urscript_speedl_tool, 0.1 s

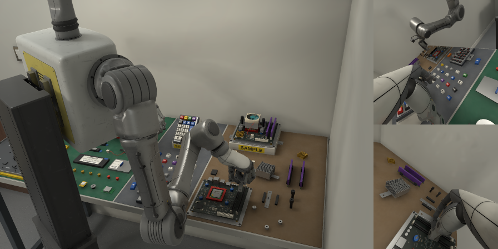R 133 808 946, 3 100 0, 94 -3 -35, 0, tips 18 38 122, 20 61 124, 7 48 68, -11 47 60. L -215 748 1274, 0 100 0, -76 0 65, 104, tips 9 10 133, 25 -112 135, 7 -113 135, -11 -113 131. Base. Camera 880, -4 51 86, 100 7 0

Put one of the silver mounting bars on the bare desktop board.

speedl(in_tool([-0.028, -0.157, 0.003, 0.00, 0.00, 0.00]), a=5) # right
rq_move(255) # right
set_thumb([0.000, 0.000, 0.000]) # right
set_index([0.000, 0.000, 0.000]) # right
set_middle([0.000, 0.000, 0.000]) # right
set_ring([0.000, 0.000, 0.000]) # right
speedl(in_tool([0.000, 0.000, 0.000, 0.00, 0.00, 0.00]), a=5) # left
rq_move(0) # left
set_thumb([0.000, 0.000, 0.000]) # left
set_index([0.000, 0.000, 0.000]) # left
set_middle([0.000, 0.000, 0.000]) # left
set_ring([0.000, 0.000, 0.000]) # left
set_base([0.000, 0.000, 0.00])
